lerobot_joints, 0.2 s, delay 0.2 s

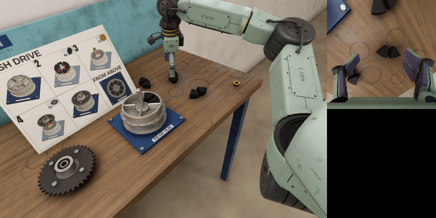R joints 52 107 -78 87 -78 96 -27, 792 -65 88, 14 -1 -99, 89 -44 13, 99. Torso joints 593. Base. Camera 184 275 492, 67 -31 -67, -50 -86 -10
{"j1.pos": 52.5, "j2.pos": 107.2, "j3.pos": -78.2, "j4.pos": 86.6, "j5.pos": -78.4, "j6.pos": 96.4, "j7.pos": -27.0, "grip.pos": 82, "t1.pos": 592.9, "forward.pos": 0.0, "left.pos": 0.0, "turn_left.pos": 0.0}

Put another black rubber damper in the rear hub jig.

{"j1.pos": 47.3, "j2.pos": 106.2, "j3.pos": -84.6, "j4.pos": 73.7, "j5.pos": -76.0, "j6.pos": 99.3, "j7.pos": -26.9, "grip.pos": 82, "t1.pos": 594.0, "forward.pos": 0.0, "left.pos": 0.0, "turn_left.pos": 0.0}
